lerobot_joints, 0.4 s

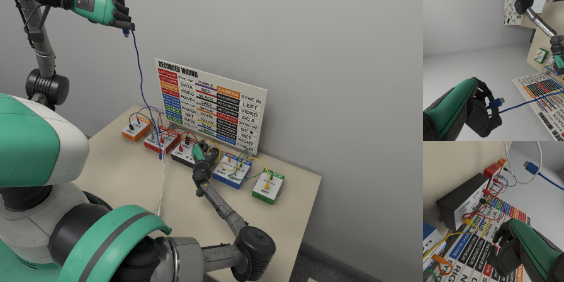R joints 54 39 -84 96 -42 -30 23, 598 -48 157, 97 -13 -18, 13 99 0, 0, tips 18 36 106, 19 58 107, 6 44 74, -10 40 66, -21 39 60. L joints 98 29 -24 103 77 -100 -45, 441 106 682, 82 0 -57, 0 100 1, 5, tips 19 -32 107, 18 -59 108, 7 -45 63, -10 -44 56, -22 -42 51. Torso joints 318. Base. Camera -26 -421 917, 61 36 -70, 50 -87 -1
{"right_j1.pos": 54.1, "right_j2.pos": 39.5, "right_j3.pos": -84.1, "right_j4.pos": 96.4, "right_j5.pos": -42.4, "right_j6.pos": -30.0, "right_j7.pos": 22.6, "right_grip.pos": 0, "right_thumb_x.pos": 17.5, "right_thumb_y.pos": 36.2, "right_thumb_z.pos": 106.2, "right_index_x.pos": 18.6, "right_index_y.pos": 58.2, "right_index_z.pos": 107.4, "right_middle_x.pos": 6.4, "right_middle_y.pos": 43.5, "right_middle_z.pos": 74.2, "right_ring_x.pos": -9.7, "right_ring_y.pos": 40.4, "right_ring_z.pos": 66.2, "right_little_x.pos": -21.2, "right_little_y.pos": 39.0, "right_little_z.pos": 59.6, "left_j1.pos": 97.6, "left_j2.pos": 28.6, "left_j3.pos": -24.5, "left_j4.pos": 102.8, "left_j5.pos": 76.7, "left_j6.pos": -100.1, "left_j7.pos": -44.6, "left_grip.pos": 5, "left_thumb_x.pos": 18.8, "left_thumb_y.pos": -31.9, "left_thumb_z.pos": 106.9, "left_index_x.pos": 18.1, "left_index_y.pos": -59.5, "left_index_z.pos": 107.9, "left_middle_x.pos": 6.5, "left_middle_y.pos": -44.8, "left_middle_z.pos": 62.7, "left_ring_x.pos": -10.4, "left_ring_y.pos": -43.6, "left_ring_z.pos": 55.7, "left_little_x.pos": -21.9, "left_little_y.pos": -41.9, "left_little_z.pos": 50.9, "t1.pos": 318.2, "forward.pos": 0.0, "left.pos": 0.0, "turn_left.pos": 0.0}

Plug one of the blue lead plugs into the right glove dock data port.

{"right_j1.pos": 54.1, "right_j2.pos": 39.5, "right_j3.pos": -84.1, "right_j4.pos": 96.2, "right_j5.pos": -42.4, "right_j6.pos": -29.9, "right_j7.pos": 22.6, "right_grip.pos": 0, "right_thumb_x.pos": 17.6, "right_thumb_y.pos": 36.2, "right_thumb_z.pos": 106.2, "right_index_x.pos": 18.8, "right_index_y.pos": 57.7, "right_index_z.pos": 108.0, "right_middle_x.pos": 6.3, "right_middle_y.pos": 43.5, "right_middle_z.pos": 74.2, "right_ring_x.pos": -9.7, "right_ring_y.pos": 40.4, "right_ring_z.pos": 65.4, "right_little_x.pos": -21.0, "right_little_y.pos": 39.1, "right_little_z.pos": 59.7, "left_j1.pos": 106.2, "left_j2.pos": 31.7, "left_j3.pos": -25.2, "left_j4.pos": 92.3, "left_j5.pos": 81.9, "left_j6.pos": -101.8, "left_j7.pos": -50.3, "left_grip.pos": 0, "left_thumb_x.pos": 18.9, "left_thumb_y.pos": -39.5, "left_thumb_z.pos": 103.3, "left_index_x.pos": 19.6, "left_index_y.pos": -51.4, "left_index_z.pos": 103.0, "left_middle_x.pos": 6.5, "left_middle_y.pos": -44.6, "left_middle_z.pos": 63.1, "left_ring_x.pos": -10.5, "left_ring_y.pos": -43.7, "left_ring_z.pos": 55.3, "left_little_x.pos": -21.9, "left_little_y.pos": -41.8, "left_little_z.pos": 50.6, "t1.pos": 318.4, "forward.pos": 0.0, "left.pos": 0.0, "turn_left.pos": 0.0}
